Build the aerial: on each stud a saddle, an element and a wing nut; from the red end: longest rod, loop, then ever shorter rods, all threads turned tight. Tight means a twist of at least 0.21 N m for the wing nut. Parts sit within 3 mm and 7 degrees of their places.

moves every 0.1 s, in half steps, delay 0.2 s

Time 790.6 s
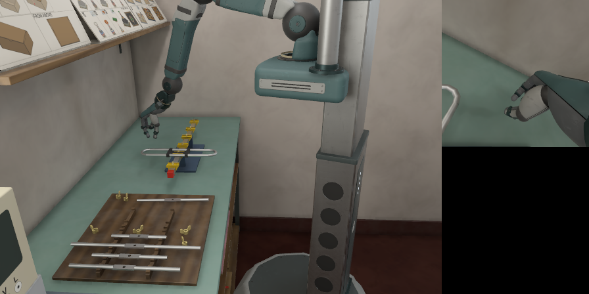C523 R422629589501599488414507550008t515530625i516563625m506544574e483496569

R453504378469530492500
R470504371468532490500
R490504368472532489500
R508506367473532487500
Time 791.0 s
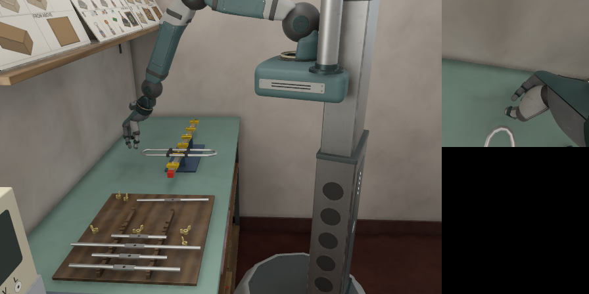C523 R410630564501593465426525563008t515530625i516563625m506544574e479500556

R526506370477530486500
R541504374479530485500
R550504376481528485500
R556504376485526483500
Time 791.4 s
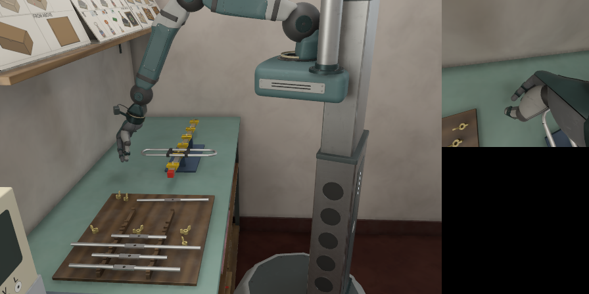C523 R414631534499585447447545572008t515530625i516563625m506544574e478498542

R556504376487524483500
R558504375489524482500
R556504376491524484500
R559504377493524483500
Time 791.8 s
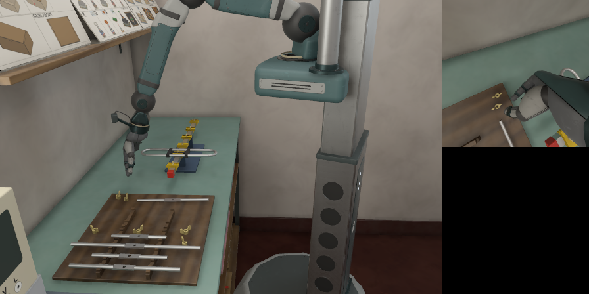C523 R425631508498579439466557575008t515530625i516563625m506544574e480496527

R558502375495524483500
R558502375498522484500
R556504376500522484500
R558506380504520484500
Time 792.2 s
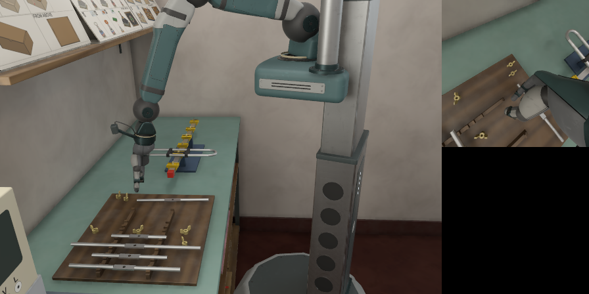C523 R436632483496577436486563577008t515530625i516563625m506544574e484496510

R552508390504520486500
R546510404505518488500
R532516431504512493500
R521518457503506495500
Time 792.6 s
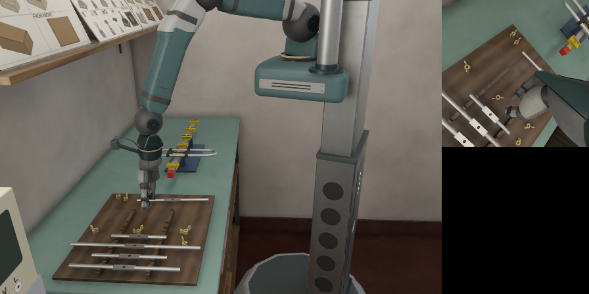C523 R447634460495579439504561579008t515530625i516563625m506544574e491500495

R509514481
R503504495500502500500
R500500500
hold
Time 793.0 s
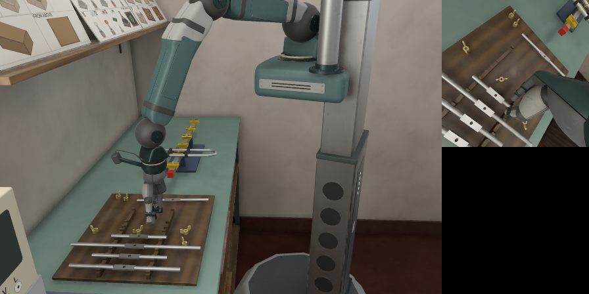C523 R450636454495580440507560580008t515530625i516563625m506544574e493503491

hold
R501508502
R501518502
R500530500
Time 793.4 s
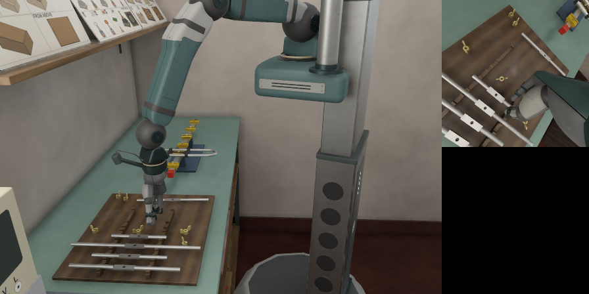C523 R450637454495580440508560580008t515530625i516563625m506544574e493503491

R499536496
R500534492
R499526490
R499516490
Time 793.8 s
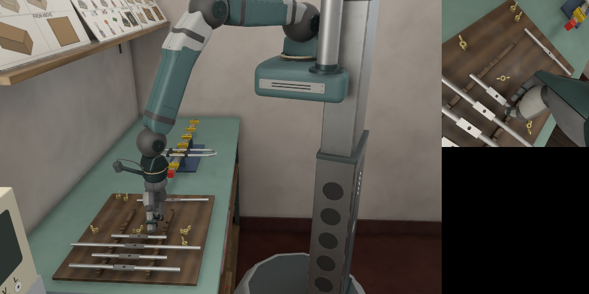C523 R449644453495580440508560580008t515530625i516563625m506544574e492510490

R498510494
hold
R500500500
hold
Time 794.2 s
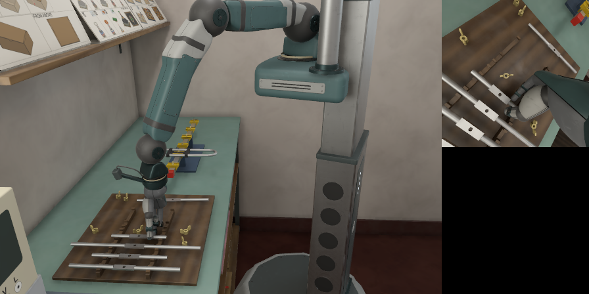C523 R449646452495580440508560580008t515530625i516563625m506544574e492513489

hold
Rt500507499i500497500
hold
Rt500506500i500496501
Rt500504500i500496500
Rt500498500i501495500
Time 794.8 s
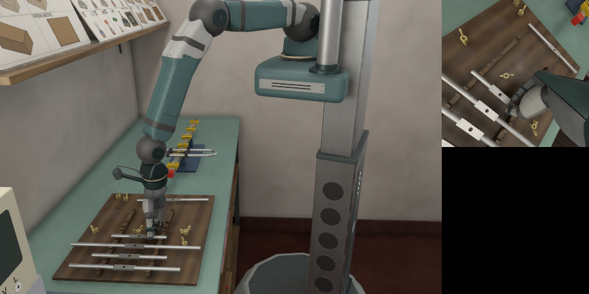C523 R449646452495580440508560580001t515536624i516561626m506544574e492513489

Rt500501499i500498499
Rt500506498i501495498m500500499
Rt501511497i501492497m500500497
R500498500
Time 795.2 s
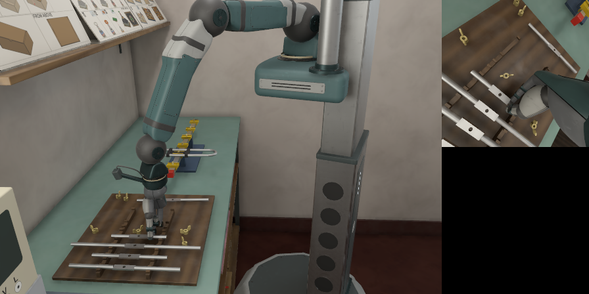C523 R449646452495580440508560580001t515535624i516558625m506544574e492513489

R500494500m500500497
R501488502m500500497
R501484502m500500497
R500486500m500500497
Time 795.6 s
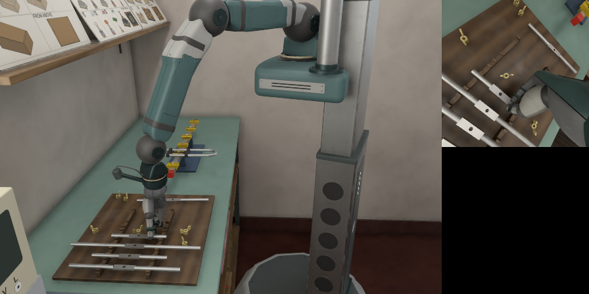C523 R449645452495580440508560580000t516538624i516558625m506544570e492512489

R500492500
Rm500500497
hold
hold
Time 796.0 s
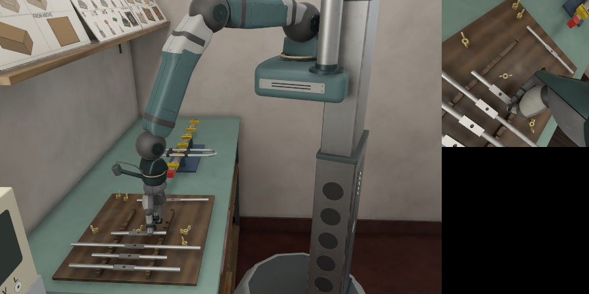C523 R449643452495580440508560580000t516538624i516558625m506544567e492510489

R500488500m500500497
R500474500
R499448504
R494434516
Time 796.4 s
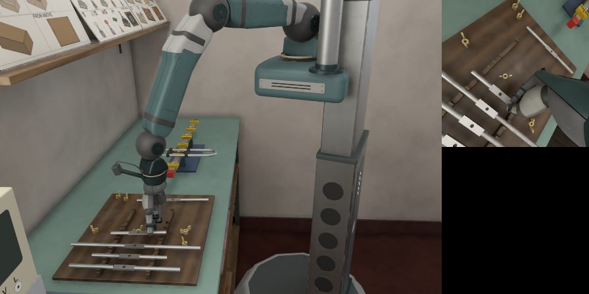C523 R449641452494580440508560580000t516538624i516558625m506544564e493508490

R475442557
R457466599
R446484625500502500500
R445492630500504500500
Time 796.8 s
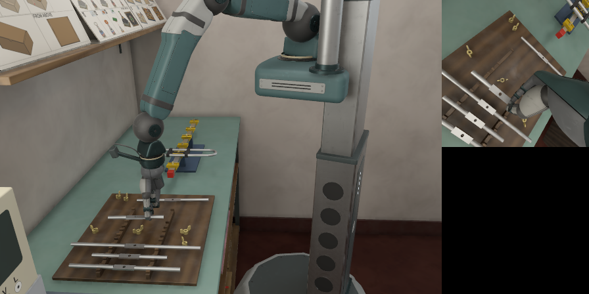C523 R446630460494580440508560580000t515538624i516558625m506544563e491497497

R445494630
R445496628500504500500
R445498628
R447498627501504502500
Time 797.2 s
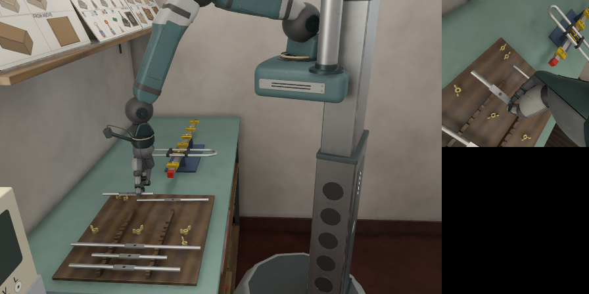C523 R433628489493580440509560579000t515538624i516558625m506544563e483495513

R447498627
R445498628
R445498628
R447496629
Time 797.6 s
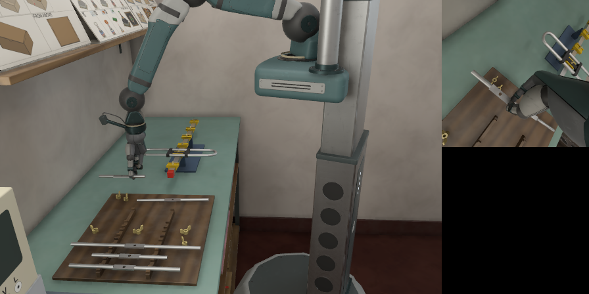C523 R424628513492580440510560579000t515538624i516558625m506544563e479497530

R454496631501500502500
R461496636501498502500
R478498637501498502500
R497498638501496502500
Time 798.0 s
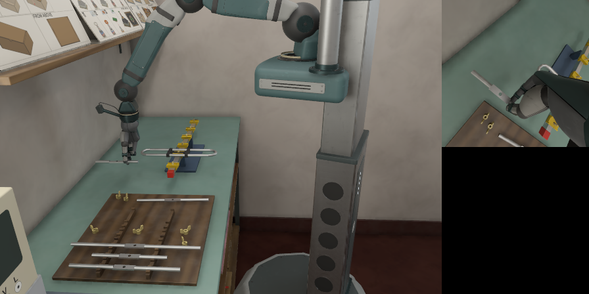C523 R414627540491580440510560579000t515538624i516558625m506544563e477502547

R521498635501496502500
R539496632
R556494625501498502500
R569496620
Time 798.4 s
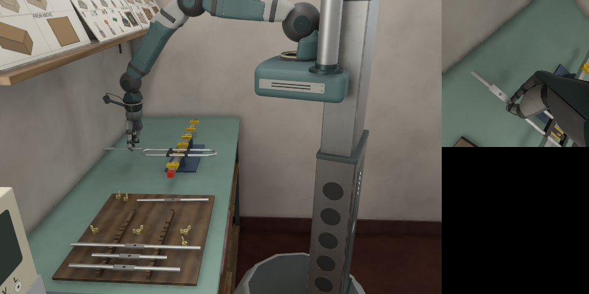C523 R416627571492580441507560580000t515538624i516558625m506544563e480503563

R578496615
R582498614500500500500
R582498614
R582498614502502501500
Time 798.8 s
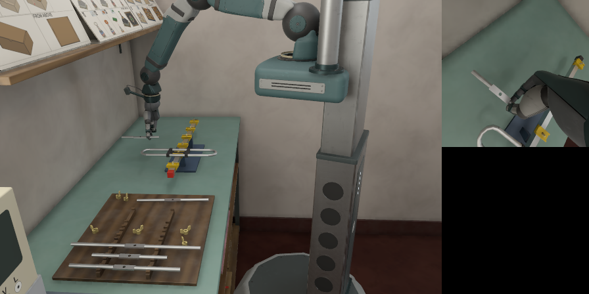C523 R430626592492580441506559580000t515538624i516558625m506544563e487498578

R583498612
R584496613
R581496612
R582498614500502500500
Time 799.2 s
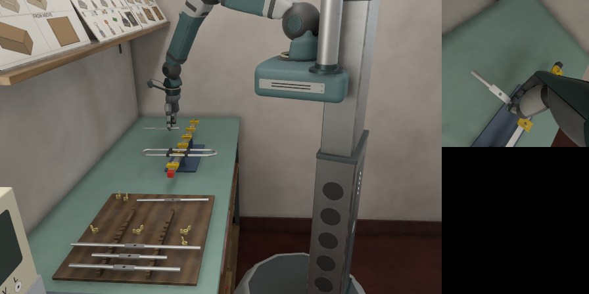C523 R447626615491581442507559581000t515538624i516558625m506544563e497496591

R581500612502502499500
R578500609
R567504591
R551508569
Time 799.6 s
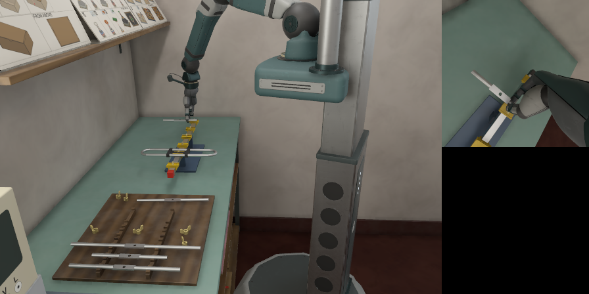C523 R466625641491581443508558581000t515538624i516558625m506544563e508498604

R530512541
R514512521
R504508507
hold
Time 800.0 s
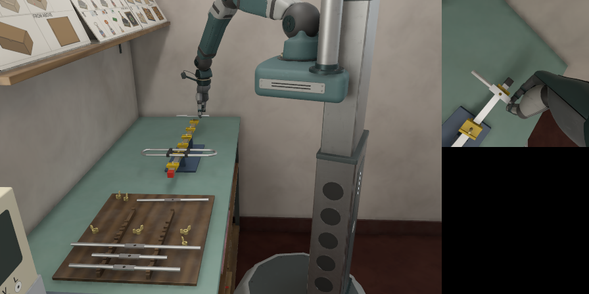C523 R473627651491582443508558581000t515538624i516558625m506544563e513502609

hold
hold
R499504498
R499508498502498501500
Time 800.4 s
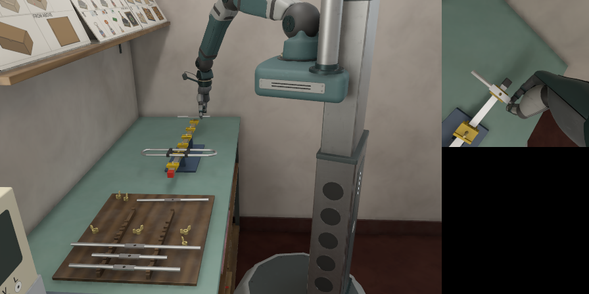C523 R473628651491582443508558581000t515538624i516558625m506544563e513503609

R499512498
R499514498
R499514498
R500512500
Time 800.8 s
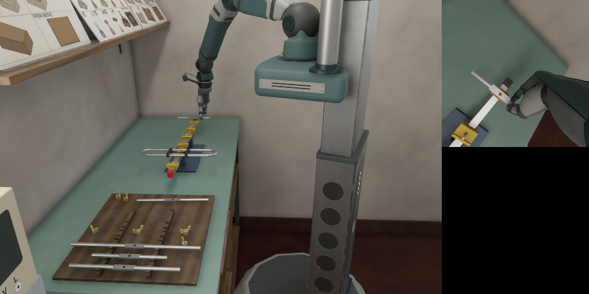C523 R473631651491582444507557582000t516538624i516558625m506544563e513504609

R501508502
R501508504
R500506500
R501504496
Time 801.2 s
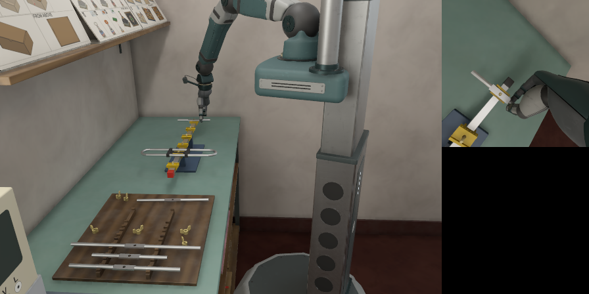C523 R473632651491582444507557582000t515538624i516558625m506544563e512506609

hold
R500500500
hold
hold
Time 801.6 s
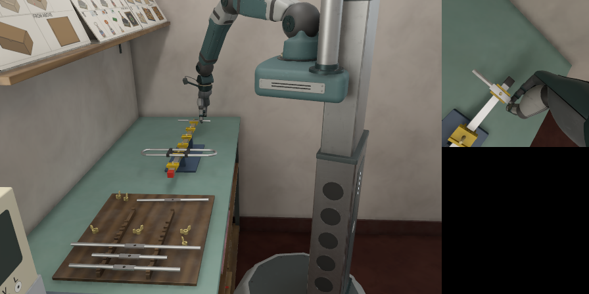C523 R473633651491582444507557582000t516538624i516558625m506544563e512506609

hold
R500500500t500504499i500496499
Rt500499500i500499500
Rt500498500i500502500
Rt500496500i500504500
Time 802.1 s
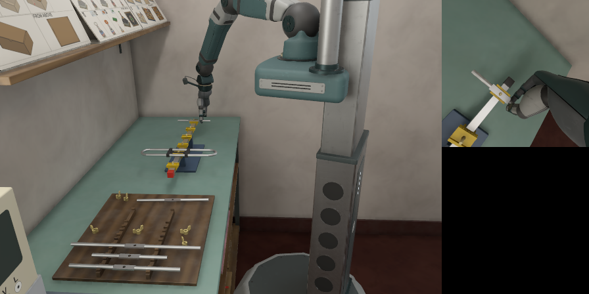C523 R473633651491582444507557582000t515537624i516559626m506544563e512506609

Rt500497500
Rt500496500m500500501
Rm500498503
Rt500498500m500499507
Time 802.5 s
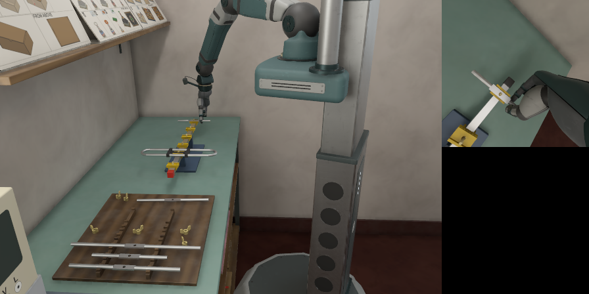C523 R473633651491582444507557582005t515533624i516562626m506544563e512506609

R501494504m500500505
R501480510t500499500m500500503
R500466500500502500500m500500502
R499458473498504501500m500500502
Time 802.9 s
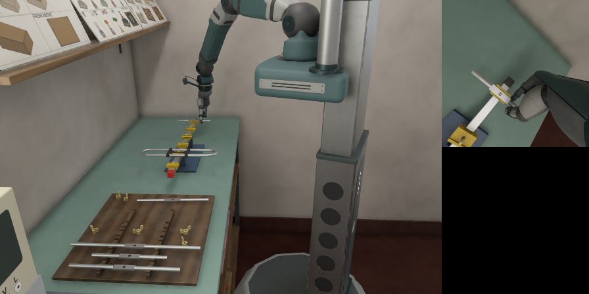C523 R473632652491582444507557582007t515531624i516563626m506543569e513505609

R494462435498506501500m500500502
R490476397498508501500m500500502
R487490373498508501500m500500502
R485496365498508499500m500500502
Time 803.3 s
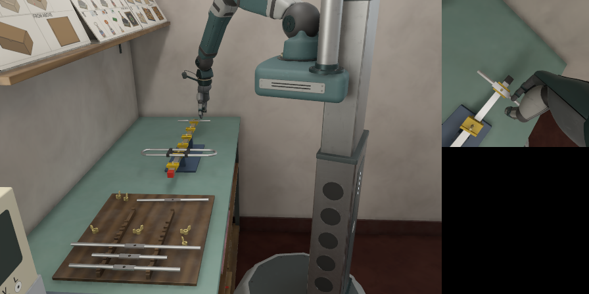C523 R473625644489582444509557582007t515531624i516563626m506543571e511494604

R485498365498508499500m500501502
R485498365498506499500
R487498366
R487500366498500499500
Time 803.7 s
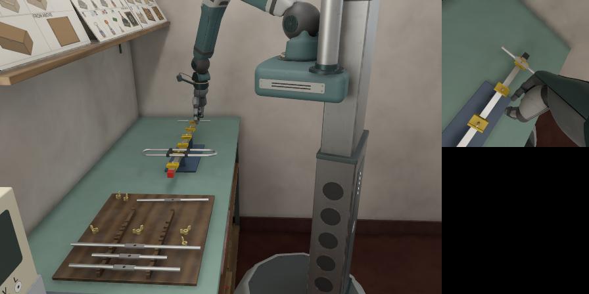C523 R469624616486581443514558580007t515531624i516563626m507543573e504485593

R485500365
R485500365498498499500
R485500365498496501500
R485500365498494501500
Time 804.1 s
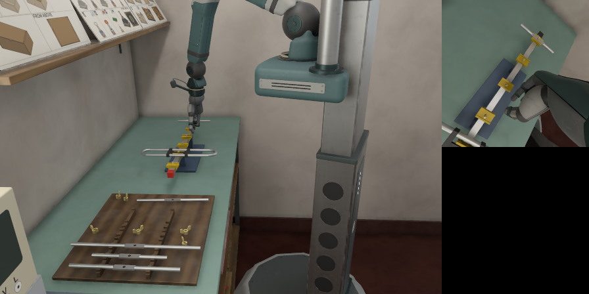C523 R466623585486580442514559579008t515531624i516563626m507544574e496480578

R485500365498492499500
R483500366499492498500
R483500368499490498500
R483500366500490500500
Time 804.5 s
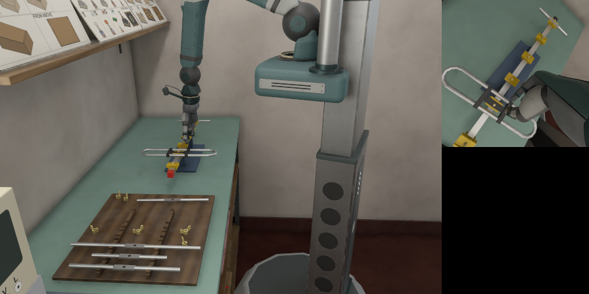C523 R463624561489580441511560579008t515531624i516563626m507544574e489479559

R483500366500490500500
R483500366500490500500
R485498365499490498500
R485498365499492498500
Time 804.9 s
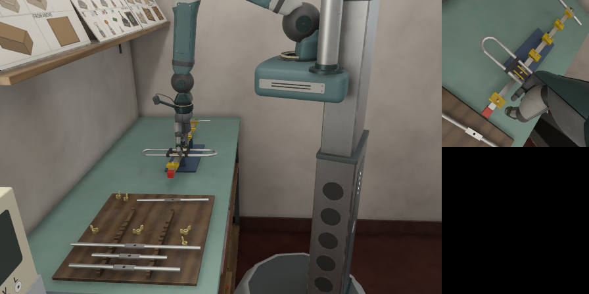C523 R459624530493580440505560580008t515531624i516563626m507544574e486479539

R483500366500494500500
R483500366500496500500
R483500366
R482500364500498500500
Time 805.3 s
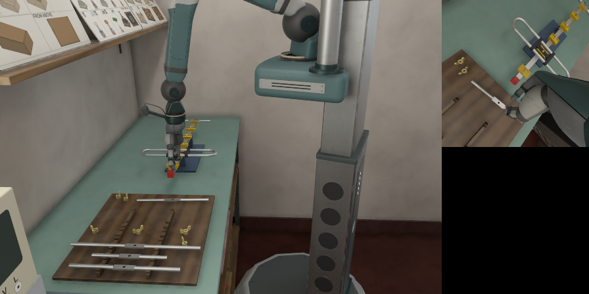C523 R456624506497580440503560580008t515531624i516563626m507544574e488481519

R485500365
R485502365500502500500
R485508365500504500500
R485516367500506500500
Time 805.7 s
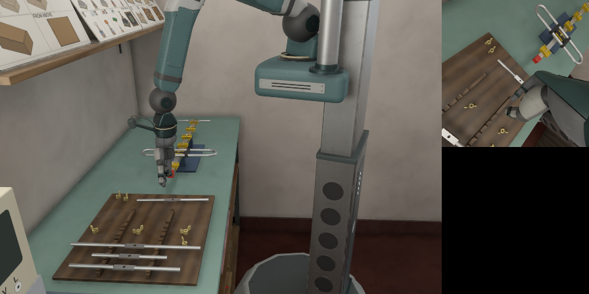C523 R453624478498580440502560580008t515531624i516563626m507544574e492486502

R487526379500506500500
R490538397500506500500
R492546427500504500500
R496548464
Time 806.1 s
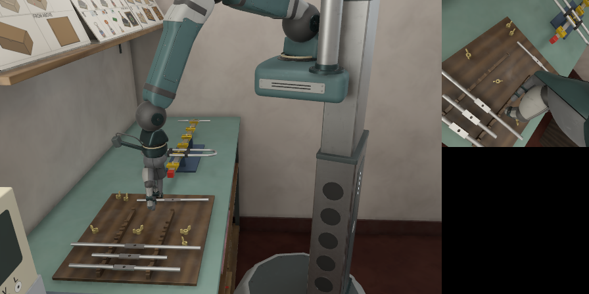C523 R450628452496580440506560580008t515531624i516563626m507544574e495499490

R497536490
R500518500
hold
hold
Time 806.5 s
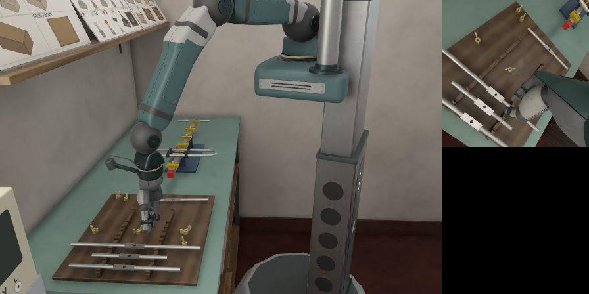C523 R449636444495580440507560580008t515531624i516563626m507544574e495507487

hold
R499514502
R498530501
R499542496
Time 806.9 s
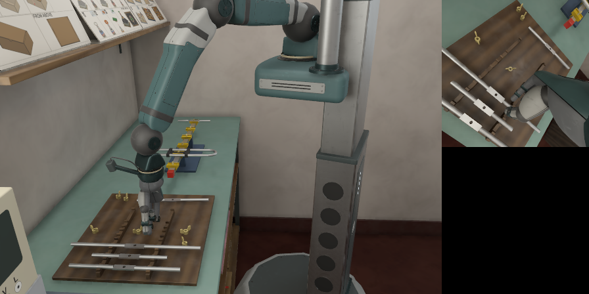C523 R449637444495580440507560580008t515531624i516563626m507544574e495508487

R499540490
R501530489
R500516492
R499506496
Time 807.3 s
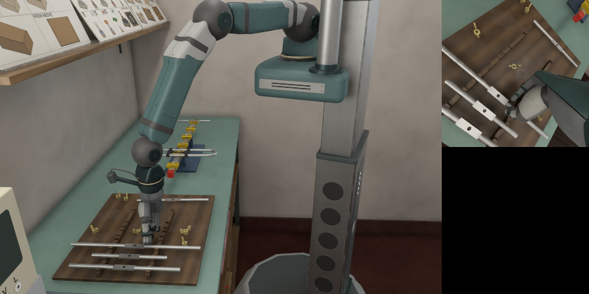C523 R449645442495580440507560580008t515531624i516563626m507544574e495516486

hold
R500500500
hold
Rt500504500i500494500
hold
Rt500504500i500494500
